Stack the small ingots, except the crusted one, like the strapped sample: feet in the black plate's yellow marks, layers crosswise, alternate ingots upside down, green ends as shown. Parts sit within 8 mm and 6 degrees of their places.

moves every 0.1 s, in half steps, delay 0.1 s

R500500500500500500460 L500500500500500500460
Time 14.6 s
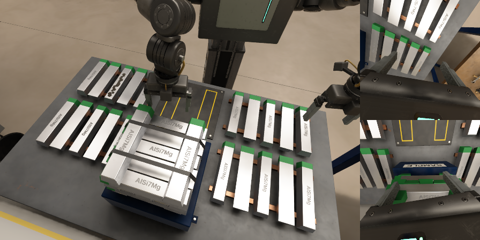C556 R490631351500600500600500492110e453548398 L612626339500600500600500492110e656544381

R503498510500496500500 L504504501500514500500
R507496522500488500500e497480514 L509508505500534500500
R512494537500468500500e497470520 L514512508500558500500
R516492549500444500500e493472523 L516512508500580500500
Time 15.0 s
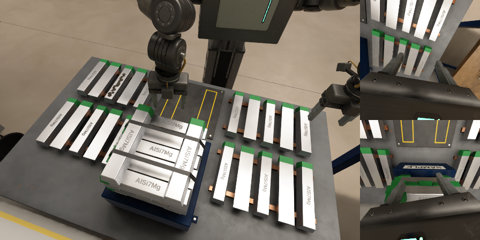C556 R491630353500600500600500498072e452546399 L613627339500600500597500476073e656544381

R517490556500422500500e489478524 L516514508500594500500
R516492553500406500500e487480523 L514514508500598500500
R514494548500398500500e493480519 L514514508500596500500
R513494544500396500500e491490514 L514514508500596500500
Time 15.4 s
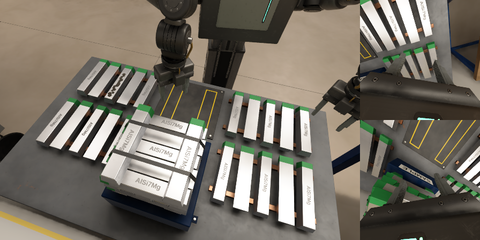C556 R495629364500600500584500554070e451541403 L616630341500600500562500421070e658543382

R514494537502392501500e491494512 L516516508500596500500
R511494532502390501500e496492511 L516514508500596500500e518510503
R510494530500388500500e500486511 L516514508500596500500e519512501
R509496527500386500500e498486510 L517516506500596500500e519512501
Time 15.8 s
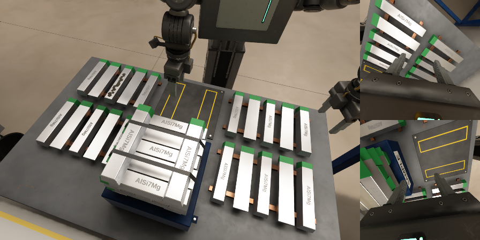C556 R497628372500600500522500597070e449539406 L619633342500600500498500400070e661543384

R507498522502386501500e501488509 L514516508500598500500e519512501
R506498519502386501500e502490507 L514516508500598500500
R505496515500388500500e502490507 L514514508500598500500e519514501
R504498512500392500500e500492506 L516514508500596500500e521514501
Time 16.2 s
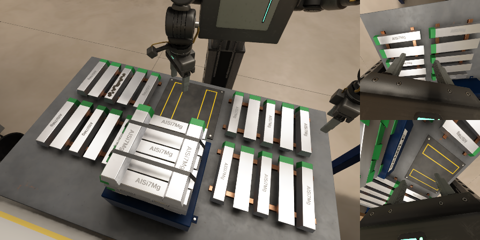C556 R499627377500600500436500577070e449536408 L623637344500600500428500431070e665546384

R503498510500398500500e500494504 L516516508500596500500
R502498507500406500500e500494504 L516514508500596500500e516510504
R500500504500424500500 L514512508500584500500e521518501
R501500503500446500500 L514514508500564500500e518514503
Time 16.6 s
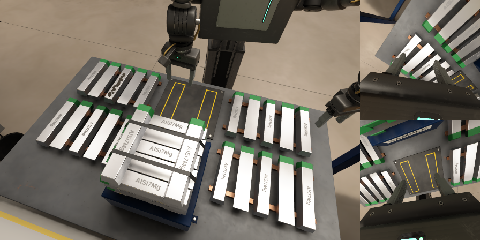C556 R499627378500600500404500527070e449535409 L626640345500600500401500484070e668547384

R500500500500470500500 L511510504500540500500
R500500500 L506504502
R500500500500498500500
hold
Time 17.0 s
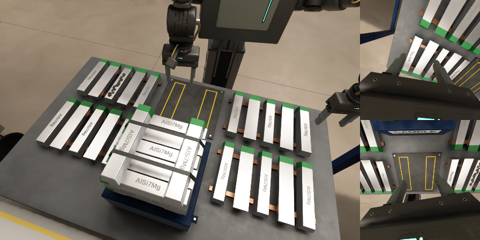C556 R499627378500600500400500508070e450534409 L627641346500600500400500508070e670549384

hold
B500500501
B500500510
B500500525
L504502501 B500500541
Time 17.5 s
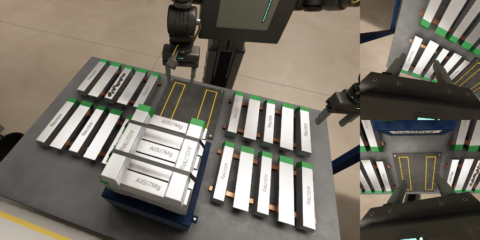C556 R500627377500600500400500507070e450534408 L628641347500600500400500507070e671549385

B500500554
R506498500 B500500563
L504500501 B500500567
R502500501 L501498503 B500500567
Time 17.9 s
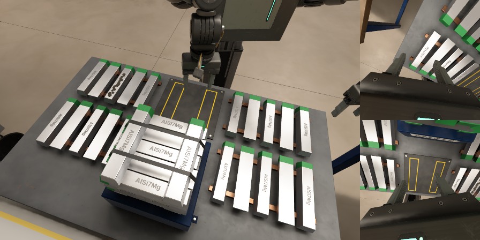C556 R517627369500600500400500491070e463534391 L649642358500600500400500491070e685549403

B500500563
B500500557
B500500544
R498500499 L498500499 B500500529
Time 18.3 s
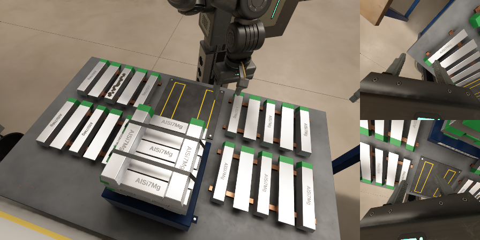C556 R540627362500600500404500472070e483534373 L671641377500600500404500472070e698549428

B499500513
R492500499 L493498495 B493500502
B482500498
B468500499
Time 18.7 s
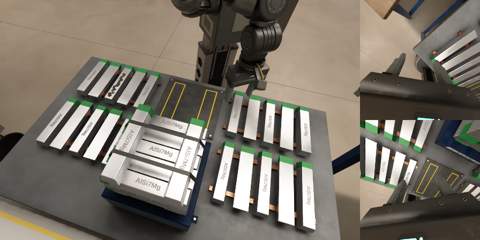C556 R547627361500600500406500467070e488534370 L677642383500600500406500467070e700549436

B455500500
B447500500
B442500499
B442500499
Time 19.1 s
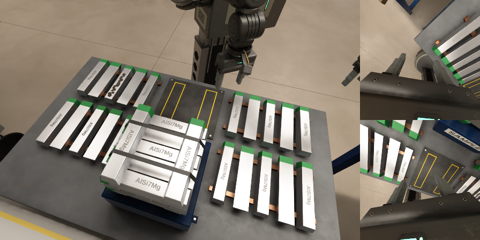C556 R540627378500600500406500467070e482535388 L670642400500600501406500467070e694549453

B445500500
B451500500
B460500500
B473500500
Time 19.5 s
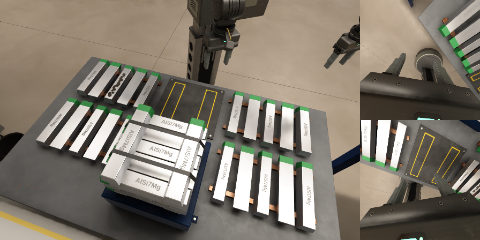C556 R531627402500600500406500467070e474535410 L662641423500600500405500467070e686549475

B487500500
B497500494
B501500484
B501500470
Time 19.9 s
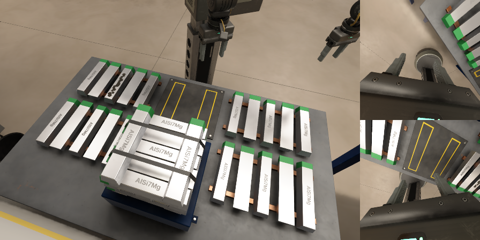C556 R529626409500600499405500468070e471534418 L659641430500600500405500468070e684549482

R495500502 L496498500 B500500457
B500500447
R493498506 B500500438
L497500497 B500500431
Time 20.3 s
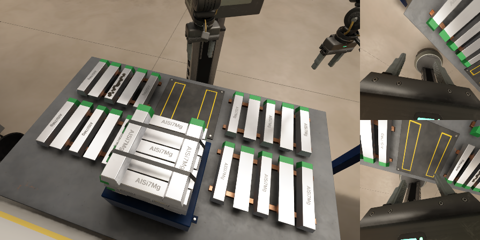C556 R514627412500600500402500479070e458535428 L646641417500600500402500479070e677549466

L500502496500502500500 B500500428
B500500425
B500500427
R499498504 B500500430
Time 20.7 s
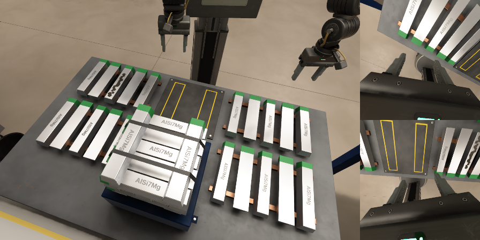C556 R489627421500600500400500501070e438535450 L619642398500600500400500502070e660549439

L499498502 B500500436
B500500444
B500500455
L504500501 B500500466
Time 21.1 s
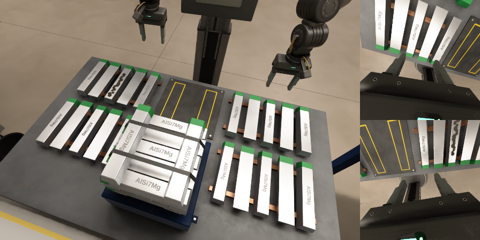C556 R469627436500600500402500520070e424535473 L592641387500600500402500522070e640549419

L504500501 B500500480
R503500499 L506500502
R505500498 L506500500500498500500
hold
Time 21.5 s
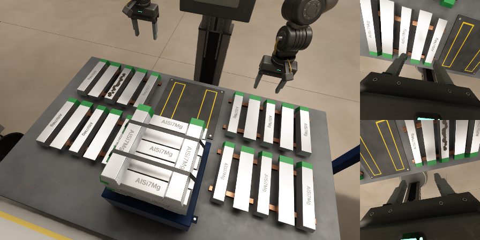C556 R462627441500600500404500527070e421535482 L582641384500600500404500528070e632549413

hold
hold
hold
hold
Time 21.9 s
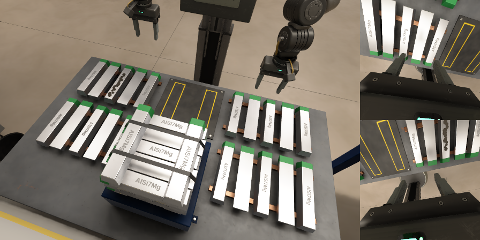C556 R463627441500600500404500527070e421535481 L583641384500600500404500527070e632549413

hold
hold
R497508497 L500510500
R491518495 L500522500
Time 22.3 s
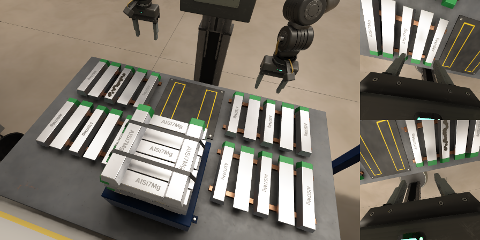C556 R463627441500600500404500527070e421535481 L583641384500600500404500527070e632549413

R481536488 L500542500
R472552483 L499562497e501546481
R464570476 L499582497e501566475
R460582470500502500500e474566473 L500594496500502500500
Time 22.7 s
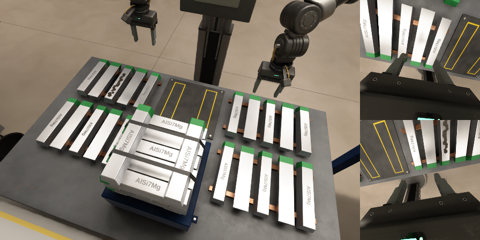C556 R460634439500600500404500527070e419539479 L583649384500600500404500527070e632555411

R456590469e470582472 L501590498
R454594470e472580477 L501574498
R453592472 L500550500
R455588472498502499500e478580485 L499530502
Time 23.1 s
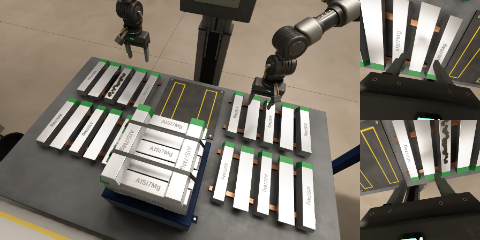C556 R451652432500600501404500528070e414555473 L583667383501600501404500528070e631567406

R462576475e480572490 L500514500
R467564479 L500504500
R478542485
R488524491
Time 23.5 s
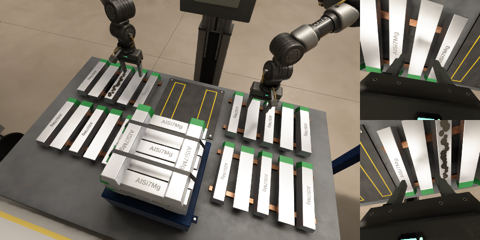C556 R443668427501600500404501529070e411568470 L582672383500600500404500528070e630570405

R495510496
hold
hold
L500510500
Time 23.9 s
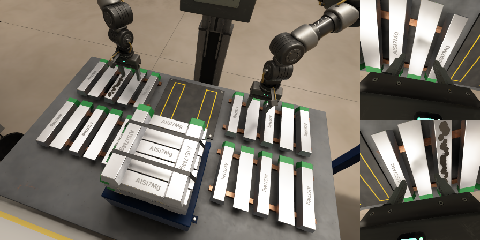C556 R441671426501600500404501529070e411571469 L583671384500600500404500528070e630570405

L500524500
L500544500
L500558500
L500556500e497548492
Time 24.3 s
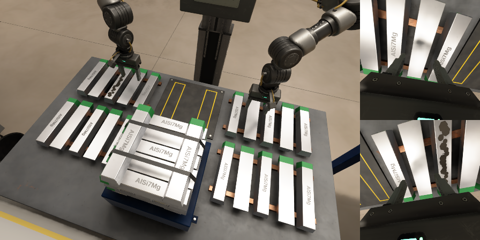C556 R441671426501600500404501529070e411571469 L582676383500600500404500528070e629574405

L500544500e506548496
L502526501
L502514501
hold
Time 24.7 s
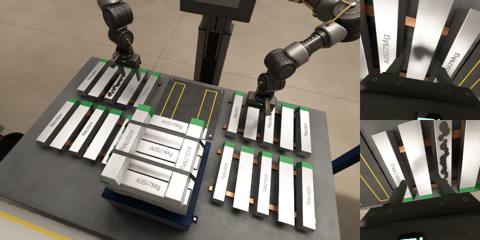C556 R441672426501600500404501529070e411571470 L583686383500600500404500528070e629582403

hold
hold
L500500500500500500460
L500500500500500500460
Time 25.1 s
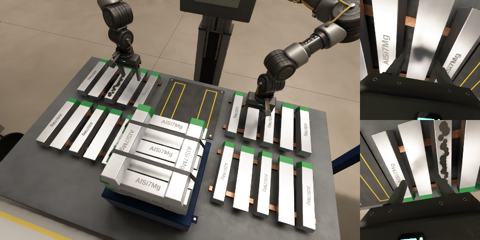C556 R441671426501600500404501529070e411571470 L583686383500600500404500528070e629583403

L499500502500500500460
L499500502500500500460
L499500502500500500490
L499500502500500500490
L499496502500500500490
L499488502
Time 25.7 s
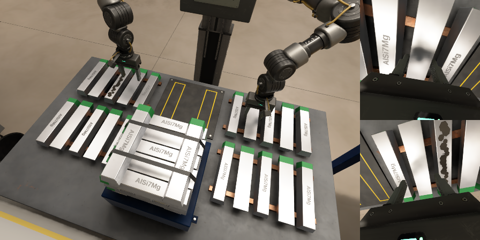C556 R441671426501600500404501529070e411571469 L583686383500600500404500528054e629583403

L500474500
L500452500
L493440502
L483434506
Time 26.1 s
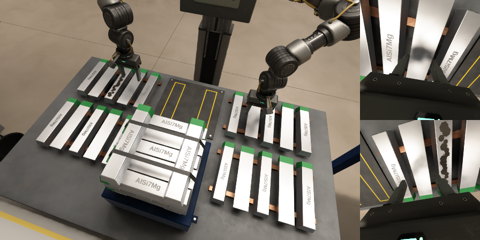C556 R441672426501600500404501529070e411571470 L583681383500600500404500528054e630580404

L464448510
L442470517
L419488523
L405496526
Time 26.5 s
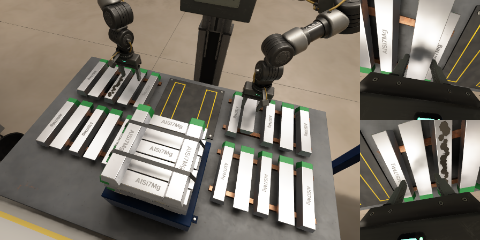C556 R441671426501600500404501529070e411571470 L574673386500600500404500528054e626575404

L395498529e408504489
L392502532e402504493
L394506533e403510497
L397510529e401516503
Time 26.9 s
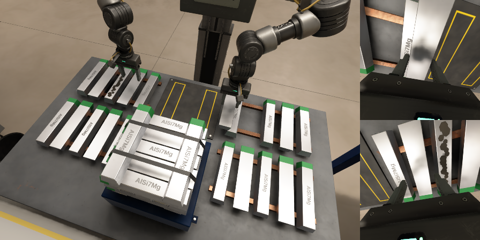C556 R441672426501600500404501529070e411571469 L552675392501600500404500528054e608577401

L407516527e410518507
L423520522e426520508
L445518516499502502500e448518508
Re500498500 L469514510e468516505
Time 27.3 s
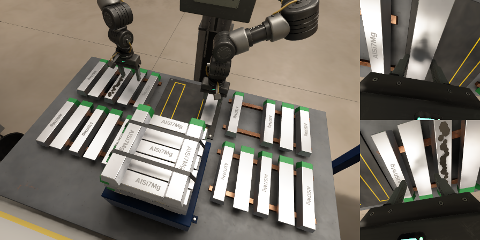C556 R441672426501600500404501529070e411571470 L534680396501600500404500528054e589581402

Re500496500 L488508504e484510503
Le494504500
R501500503
hold
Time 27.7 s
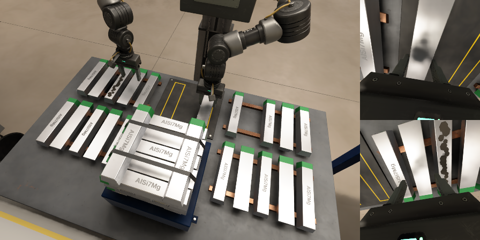C556 R441672426501600500404501529070e411571469 L531683397500600500404500529054e585584403

hold
hold
hold
L501492503
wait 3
R501510503 L499496502
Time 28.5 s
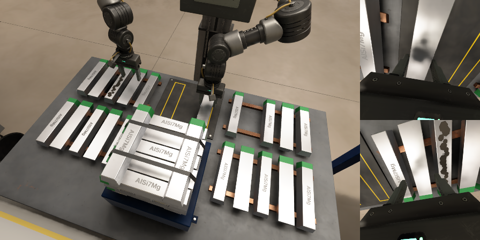C556 R441672426501600500404501529070e411571469 L531682397500600500404500529054e585584403

R501522503 L499502502
R499542502502502501500 L499512502
R499556502 L499516502501498498500
R501556503e499550491 L501514503
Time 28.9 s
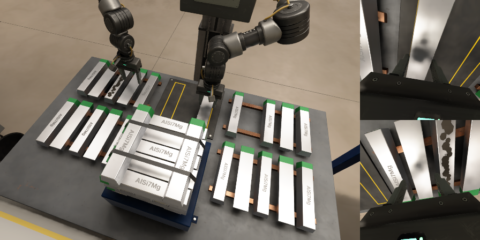C556 R441678426500600501405500530070e411574468 L531685397500600500404500529054e585585403

R499542502497500501500e494546500 L502508501
R499526504e495534502 L502504501
R501512503e501514498
L501496503
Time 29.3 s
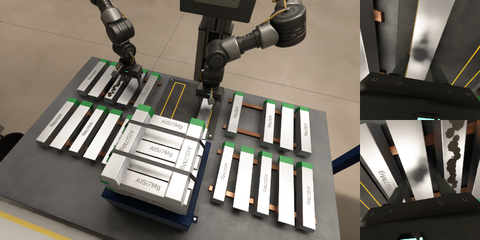C556 R441686426500600500405500530070e410583467 L531688397501600500404500528054e584588403

hold
R499500502
R499500502500500500460 L501502503498500499510
R499500502500500500460 L501502503500500500508
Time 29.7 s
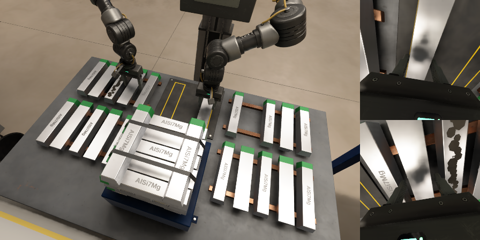C556 R441686426500600500405500530070e411583467 L531688397501600500404500528054e584588403

R500500500500500500460
L500500500
hold
hold
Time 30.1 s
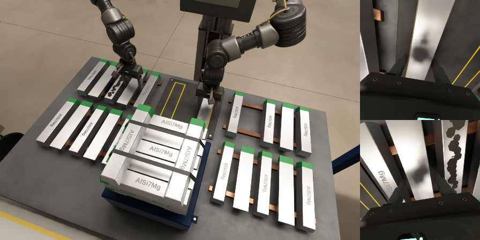C556 R441686426500600500405500530069e411583467 L531688397500600501404500528062e584588403

R501498503500500500460
R502498501500500500490
R502496501500500500490 L502498501
R502490501500500500490 L502490501
R502482501 L503480499
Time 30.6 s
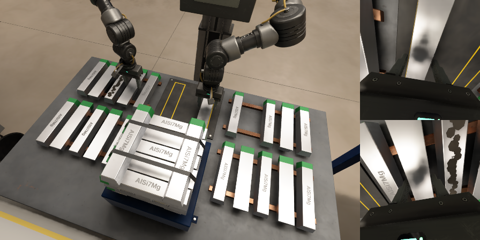C556 R441686426500600500405500530054e411583467 L531688397501600501404500528062e584588403

R500462500 L507464498
R503444499 L518454498
R512432496 L534454496
R524440494 L553462490
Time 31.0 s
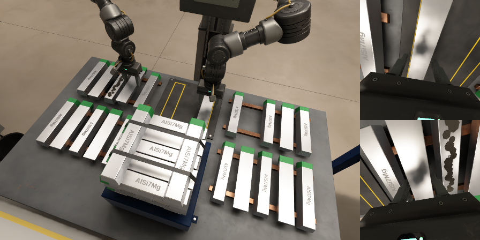C556 R441681426500600500405500530054e410580468 L533682397501600500404501528062e586583402

R545462487 L575470483e569468494
R565482480 L590472476
R586494470 L600476474
R598496467500498500500 L606480474
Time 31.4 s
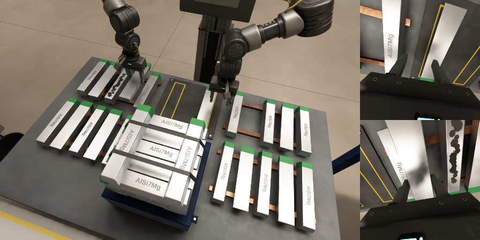C556 R449674424500600500405500530054e414575464 L546675393500600500404500528062e600577401

R607496466e577504437 L609486473
R608496468e582500441 L607490472
R604496467e582502448 L604492473
R597498468e582504454 L604496473
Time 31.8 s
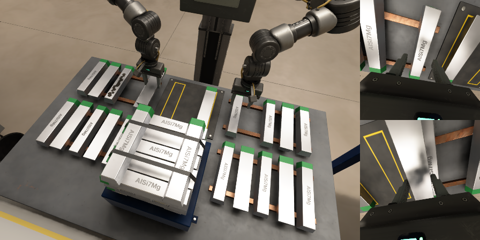C556 R470674416500600501404499529054e429577452 L568671387500600500404500528062e620574403

R587498473e577508461 L604498473
R572502478498498499500e560510471 L602498474
R548504486e539510483 L587498479
R524504494e525504490 L568498483
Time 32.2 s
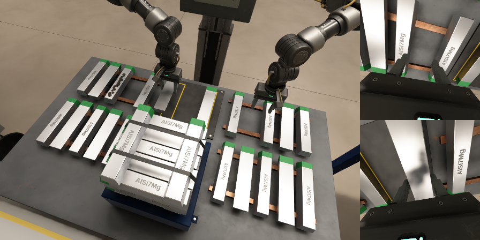C556 R488676410500600500404499529054e445579443 L589671381500600501404500528062e637573407

R507500498 L545498487
L528498494
L513498499
hold
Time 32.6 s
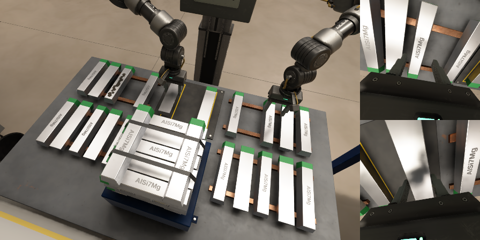C556 R491677409500600500404500529054e448580442 L600671379500600501404500528062e644574410

hold
hold
hold
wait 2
R501492503
